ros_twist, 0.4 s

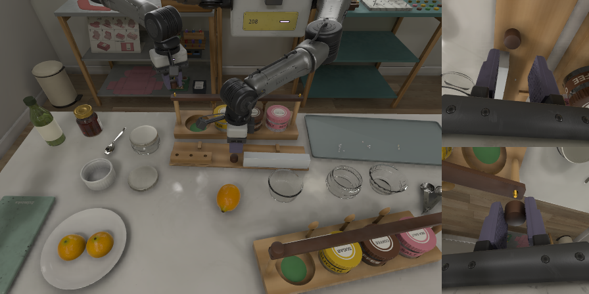R 450 -337 198, 0 -1 -100, 46 -89 1, 25. L 599 -142 80, 0 0 -100, -100 4 0, 38. Base. Camera 1133 -179 646, -68 -1 -74, -1 100 -1

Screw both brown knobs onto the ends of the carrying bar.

right_twist: {linear: {x: 0.000, y: 0.000, z: 0.000}, angular: {x: 0.00, y: 0.00, z: 0.00}}
right_gripper: {position: 0.000}
left_twist: {linear: {x: 0.005, y: -0.009, z: -0.003}, angular: {x: 0.00, y: 0.00, z: 0.00}}
left_gripper: {position: 0.038}
cmd_vel: {linear: {x: 0.000, y: 0.000}, angular: {z: 0.000}}
